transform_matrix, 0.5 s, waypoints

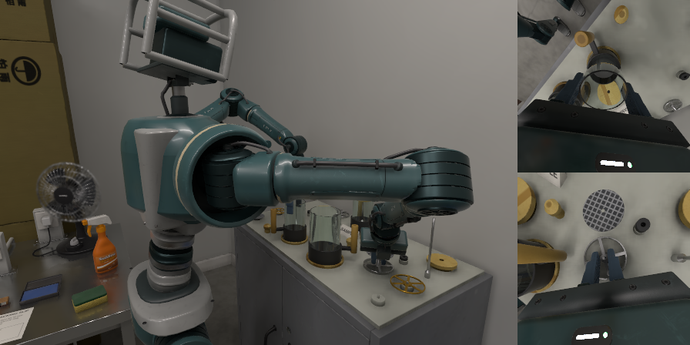R 517 -164 37, 37 38 -85, 72 -69 0, 15. L 419 110 131, -1 0 -100, 84 55 0, 72. Base. Camera -146 -695 487, 46 86 -23, 88 -48 -2
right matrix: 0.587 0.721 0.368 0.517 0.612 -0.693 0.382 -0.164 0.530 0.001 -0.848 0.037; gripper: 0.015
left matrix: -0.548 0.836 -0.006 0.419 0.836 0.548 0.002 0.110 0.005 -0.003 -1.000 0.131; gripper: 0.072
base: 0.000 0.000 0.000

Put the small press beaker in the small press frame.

right matrix: 0.586 0.721 0.369 0.516 0.612 -0.693 0.381 -0.164 0.530 0.002 -0.848 0.037
left matrix: -0.549 0.836 -0.004 0.419 0.836 0.549 0.002 0.110 0.004 -0.002 -1.000 0.123; gripper: 0.087
